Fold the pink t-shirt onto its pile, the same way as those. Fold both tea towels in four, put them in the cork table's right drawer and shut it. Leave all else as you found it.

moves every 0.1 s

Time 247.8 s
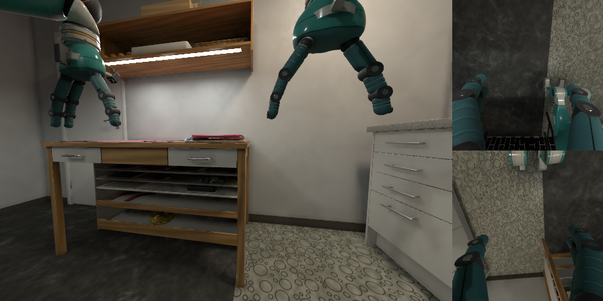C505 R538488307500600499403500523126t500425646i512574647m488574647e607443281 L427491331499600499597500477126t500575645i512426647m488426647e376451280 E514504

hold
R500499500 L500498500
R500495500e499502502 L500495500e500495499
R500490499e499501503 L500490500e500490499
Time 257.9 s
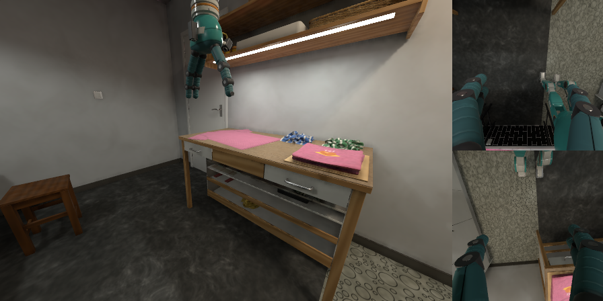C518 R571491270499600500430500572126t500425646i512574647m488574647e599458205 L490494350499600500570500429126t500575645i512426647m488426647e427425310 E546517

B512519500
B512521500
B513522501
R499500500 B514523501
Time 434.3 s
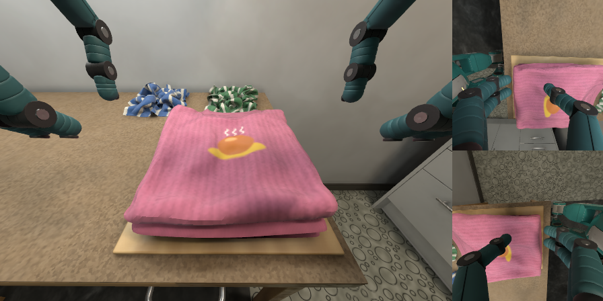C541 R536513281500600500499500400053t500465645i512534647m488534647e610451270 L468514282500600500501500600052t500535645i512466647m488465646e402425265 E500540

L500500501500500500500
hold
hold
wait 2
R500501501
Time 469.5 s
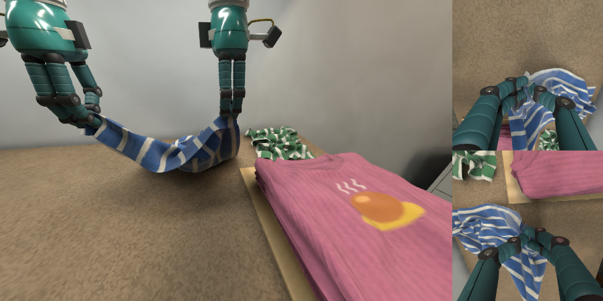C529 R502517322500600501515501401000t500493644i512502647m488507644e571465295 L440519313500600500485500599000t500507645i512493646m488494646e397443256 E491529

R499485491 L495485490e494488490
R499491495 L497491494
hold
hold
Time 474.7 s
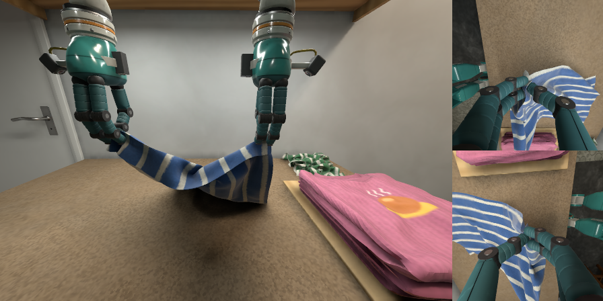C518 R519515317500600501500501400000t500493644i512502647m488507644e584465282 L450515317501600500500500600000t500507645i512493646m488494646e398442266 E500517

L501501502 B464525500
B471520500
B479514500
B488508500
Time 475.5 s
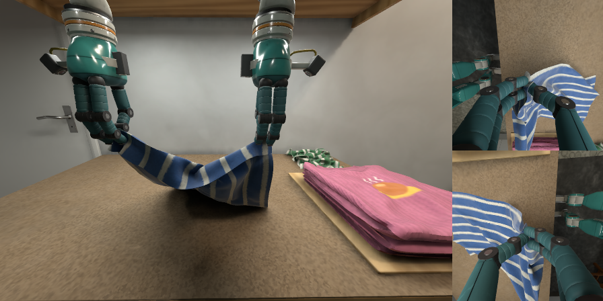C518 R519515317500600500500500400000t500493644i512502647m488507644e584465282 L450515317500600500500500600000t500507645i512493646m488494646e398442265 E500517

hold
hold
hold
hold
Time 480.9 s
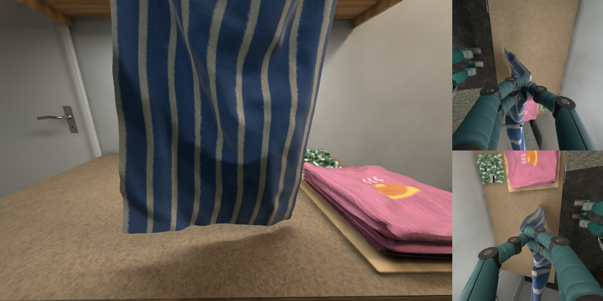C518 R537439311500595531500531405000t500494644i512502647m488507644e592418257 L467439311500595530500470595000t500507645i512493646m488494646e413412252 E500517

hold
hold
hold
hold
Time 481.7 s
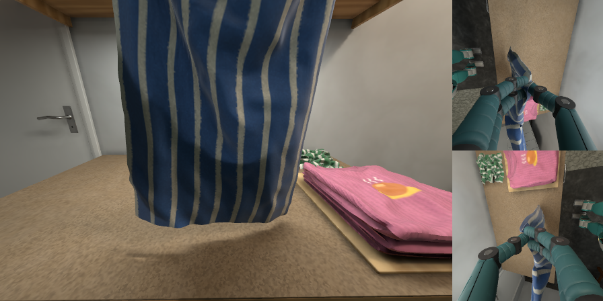C518 R537439311500595531500531405000t500494644i512502647m488507644e592418257 L467439311500595530500470595000t500507645i512493646m488494646e413412252 E500517

hold
hold
hold
hold
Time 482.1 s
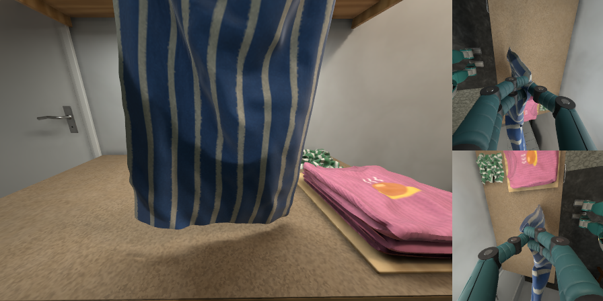C518 R537439311500595531500531405000t500494644i512502647m488507644e592418257 L467439311500595530500470595000t500507645i512493646m488494646e413412252 E500517

hold
hold
hold
hold
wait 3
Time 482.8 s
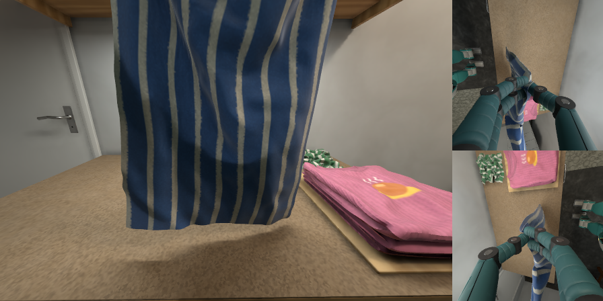C518 R537439311500595531500531405000t500494644i512502647m488507644e592418257 L467439311500595530500470595000t500507645i512493646m488494646e413412252 E500517

R504500492498500500500 L497500492499500500500
R507501484497500500500 L494501484497500500500
R507501481497500500500e510496489 L493501481497500500500
R506502481497500500500e509493487 L494502481497500500500
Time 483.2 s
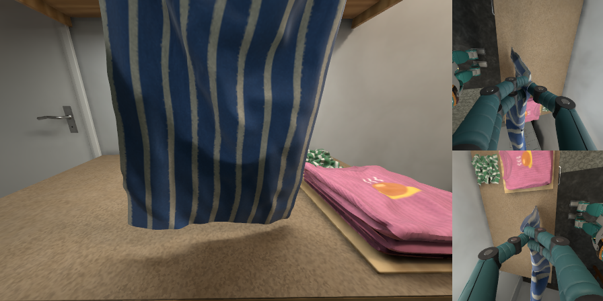C518 R539439306500596527500527404000t500494644i512502647m488507644e595418254 L465439305500596527500473596000t500507645i512493646m488494646e410412249 E500517

R506502481496500501500e510495488 L494503481496500500500e492499491
R506504482496500500500 L494505482496500500500
R505502482497500500500 L496502482497500500500
R504504482496500500500 L496504482496500500500
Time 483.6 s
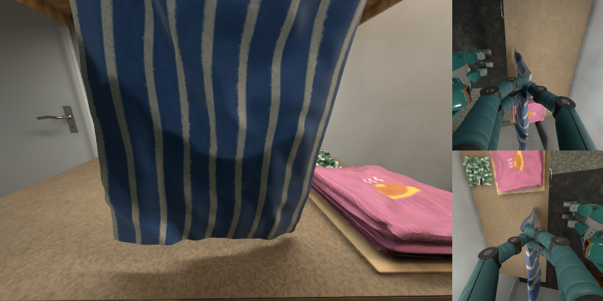C518 R542441297500597522500522403000t500494644i512502647m488507644e599417250 L463441297500597523500477597000t500507645i512493646m488494646e406412246 E500517

R503504482495500500500 L497504482495500500500
R502505481495500500500 L498505481495500500500
R502506480494500500500 L498506480494500500500
R502507478494500500500 L498507478494500500500
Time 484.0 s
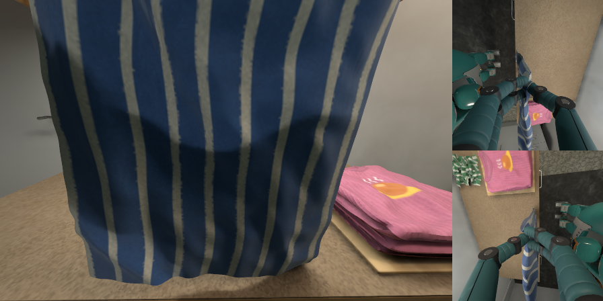C518 R543443288500599515500515401000t500494644i512502647m488507644e602418248 L462443288500599515500485599000t500507645i512493646m488494646e403413244 E500517

R502508478494500500500e507500493 L498508478494500500500
R502509479494500500500 L498509479494500500500
R501509482494500500500 L498510482494501500500
R501511487494500500500 L499511487494500500500
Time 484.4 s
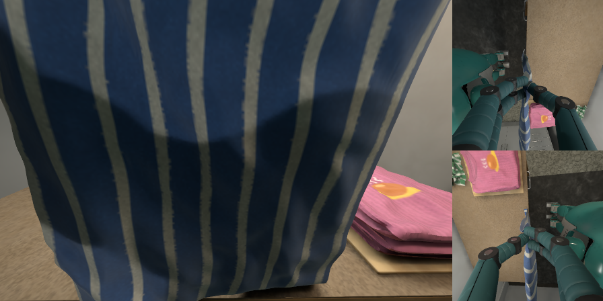C518 R544447279500600506500506400000t500494644i512502647m488507644e605419246 L461447279500600507500493600000t500507645i512493646m488494646e399414242 E500517

R500511492494500500500 L499511492494500500500
R500511496495501500500 L499511495495500500500
R500513498 L499513498
R501514499 L500514500
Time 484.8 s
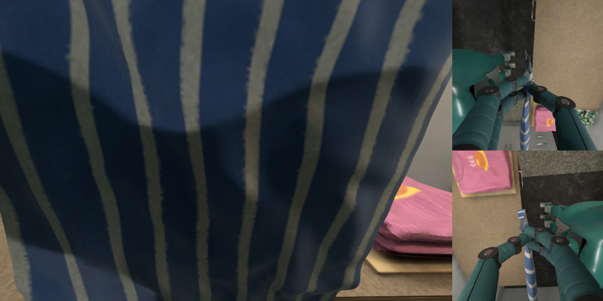C518 R544452276500600500500500400000t500494644i512502647m488507644e607420247 L461452276500600500500500600000t500507645i512493646m488494646e398416243 E500517

R501515500 L500515500
R500516500 L500516500
R500518500e505504498 L500518501
R500519500 L499519501
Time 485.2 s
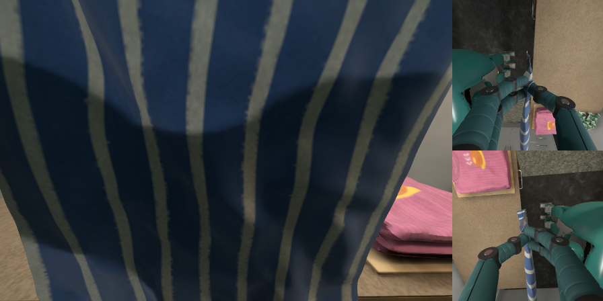C518 R544460276500600500500500400000t500494644i512502647m488507644e609423247 L461460276500600500500500600000t500507645i512493646m488494646e396418244 E500517

R500519500 L500519500
R500521500 L500521500e497503500
R500522500500499501500 L500522500
R501523500 L500522500
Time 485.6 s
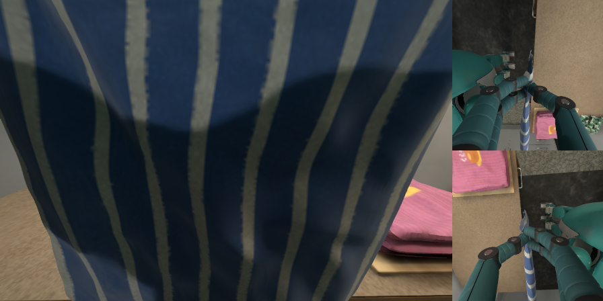C518 R544468276500600500500500400000t500494644i512502647m488507644e611426248 L461468276500600500500500600000t500507645i512493646m488494646e394420244 E500517

R500524500500500500500e504505500 L500523501
R500523500 L499523500
R500514500 L499515500
hold
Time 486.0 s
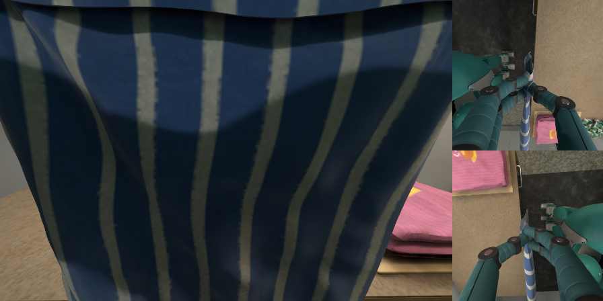C518 R544478276500600499500499400000t500494644i512502647m488507644e613428248 L461478276500600500500500600000t500507645i512493646m488494646e393423245 E500517

hold
hold
hold
hold
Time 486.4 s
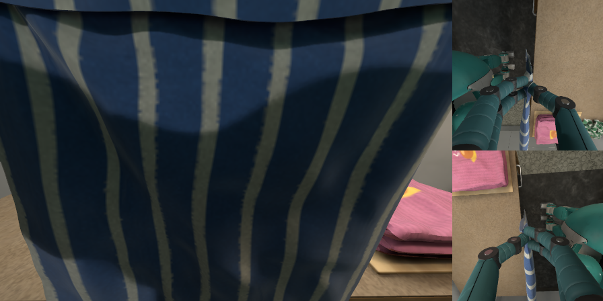C518 R544478276500600500500500400000t500494644i512502647m488507644e613428248 L461478276500600500500500600000t500507645i512493646m488494646e393423245 E500517

R500499500 L500499499
R500498500
L500499500
R500500500
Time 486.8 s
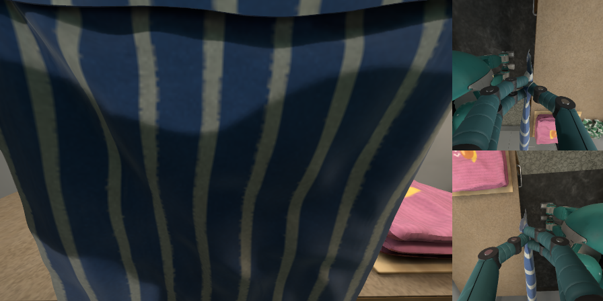C518 R544477276500600500500500400000t500494644i512502647m488507644e613428248 L461478276500600500500500600000t500507645i512493646m488494646e393423245 E500517

hold
hold
hold
E500510
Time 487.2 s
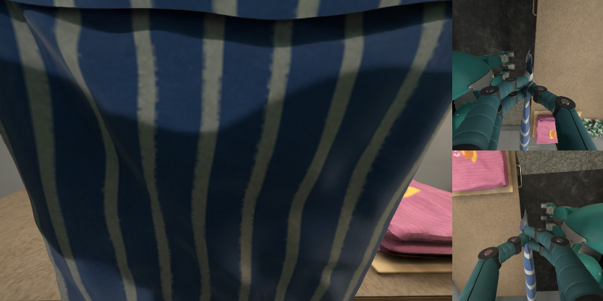C518 R544477276500600500500500400000t500494644i512502647m488507644e613428248 L461478276500600500500500600000t500507645i512493646m488494646e393423245 E500517

E500526
E500537
E500531
hold
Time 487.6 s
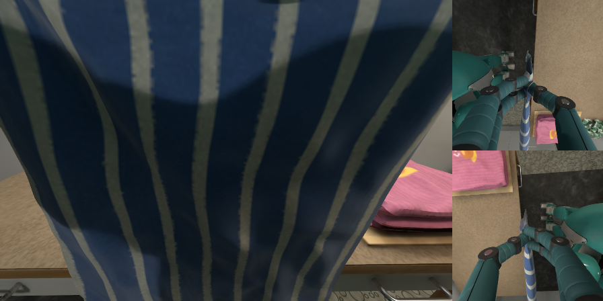C525 R544475276500600500500500400000t500494644i512502647m488507644e613425248 L461475276500600500500500600000t500507645i512493646m488494646e393420245 E500524

hold
hold
hold
hold
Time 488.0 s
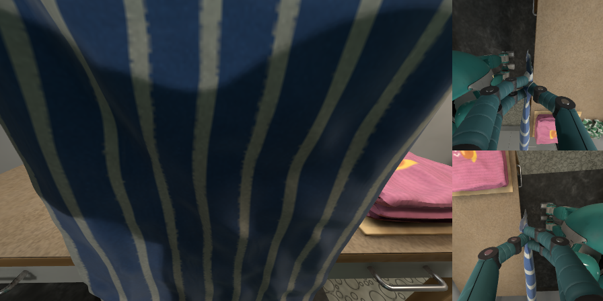C526 R544474276500600500500500400000t500494644i512502647m488507644e613425248 L461474276500600500500500600000t500507645i512493646m488494646e393419246 E500526

hold
hold
hold
R500507508502500500500 L500507508502500500500
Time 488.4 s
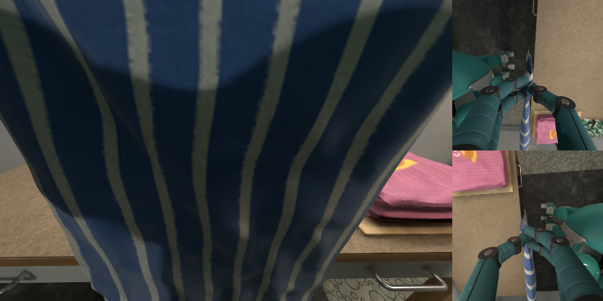C526 R544474277500600500500500400000t500494644i512502647m488507644e613425248 L461474277500600501500499600000t500507645i512493646m488494646e393419246 E500526

R500514516504500500500 L500514516504500500500
R500517519504500500500 L500516519504500501500
R500515520504500500500 L500515519504500500500
R501514519505500500500 L500514519504500500500
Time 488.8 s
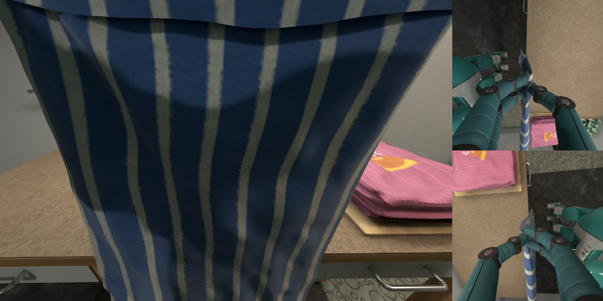C526 R544481285500600506500506400000t500494644i512502647m488507644e612427251 L461481285500600506500494600000t500507645i512493646m488494646e393421249 E500526

R500514519505500500500 L499514519504500500500
R500514519504500500500 L500513519505500500500
R500513520504500500500e497503506 L500513520505500500500
R501512521505500499500e497502505 L500512521504500500500e503503506
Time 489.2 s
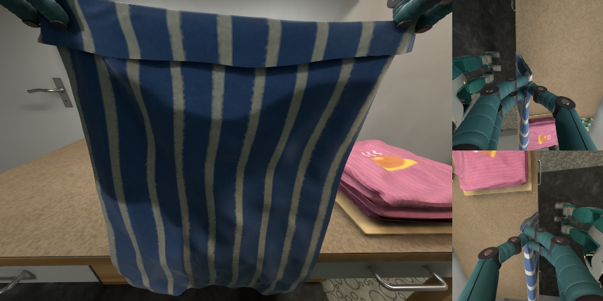C526 R544487294500599513500513401000t500494644i512502647m488507644e612429254 L461487294499599513500487599000t500507645i512493646m488494646e394424252 E500526

R500511521505500500500e497504506 L500511521504500500500
R500509520505500500500 L500508520505500500500
R501511520504500500500 L500511520505500500500
R500508521505500500500 L500508521505500500500
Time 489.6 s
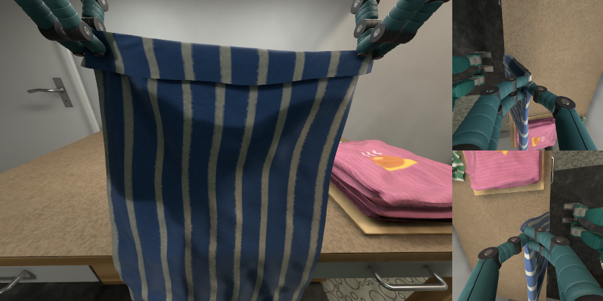C526 R544491304500598519500519402000t500494644i512502647m488507644e610432257 L461492304499598520500480598000t500507645i512493646m488494646e396426255 E500526

R500507521505500500500 L499507521505500500500
R500507522505500500500 L500506522505500500500
R500506522506500500500 L500506522505500500500
R501506522506500500500 L500506523506500500500
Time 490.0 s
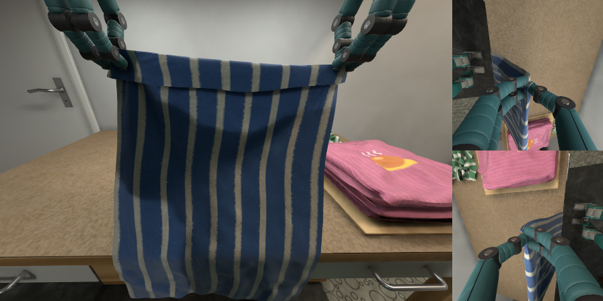C526 R544494314500596527500527404000t500494644i512502647m488507644e609434260 L460494313499596527500473596000t500507645i512493646m488494646e398428259 E500526

R500506523505500500500 L500506523506501500500e505502505
R500506523505500500500 L500506523505500500500
R500505523506500500500 L500505523505500499500
R501505523505500500500e495502506 L500505523505500499500
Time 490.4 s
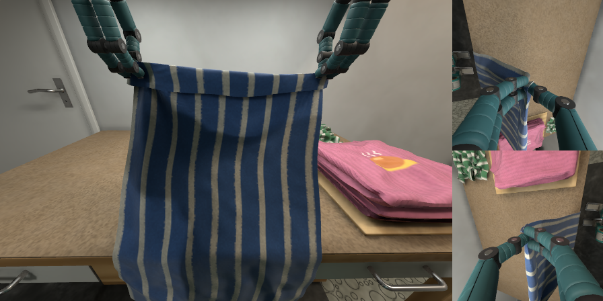C526 R544497324500594534500534406000t500494644i512502647m488507644e607437263 L460497324500594534500466594000t500507645i512493646m488494646e400430262 E500526

R500505523505500500500 L500504524506500500500
R500504524506500500500 L500505523506500500500
R500503524506500500500 L500503523506500500500
R500504523505500500500 L500504523505500500500
